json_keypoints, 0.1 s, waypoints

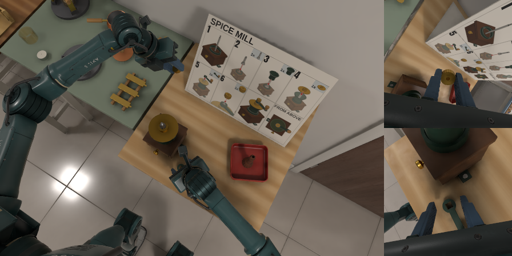R 422 11 38, 18 46 -87, 93 -36 0, 46. L 644 158 221, 30 -41 -86, 36 -79 50, 25. Base. Camera 304 -106 927, 27 17 -95, 52 -86 0
{"right": {"points": [400.9, -43.9, 142.9, 391.5, 23.0, 38.4, 453.2, -0.7, 38.5]}, "left": {"points": [608.0, 206.9, 324.7, 651.6, 140.4, 232.1, 635.6, 175.6, 210.0]}, "base": [0.0, 0.0, 0.000]}

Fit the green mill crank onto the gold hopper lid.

{"right": {"points": [400.7, -43.9, 123.9, 391.5, 23.1, 19.3, 453.2, -0.7, 19.6]}, "left": {"points": [607.6, 206.9, 324.8, 649.6, 144.0, 229.9, 636.8, 172.0, 212.3]}, "base": [0.4, 0.3, 0.001]}
